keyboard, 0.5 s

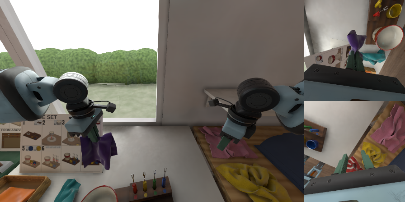R 266 317 258, 0 99 10, 70 -7 71, 40. L -215 307 270, -1 100 5, -7 5 -100, 3. Base. Head 0 29. Camera 576, 0 48 88, 100 0 0

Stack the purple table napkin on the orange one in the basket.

L> a20 f2 s11 k1 q7 x3
